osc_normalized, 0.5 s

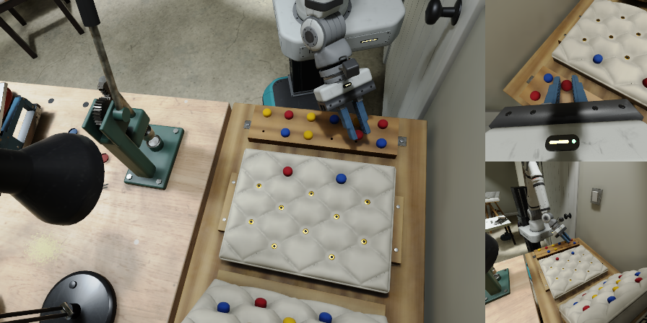R 513 -6 45, 71 24 -67, 31 -95 0, 20. Camera 888 -179 738, -44 -11 -89, 9 98 -16

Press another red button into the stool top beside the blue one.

[0.518, -0.114, 0.126, 0.000, 0.000, 0.000, 0.99]
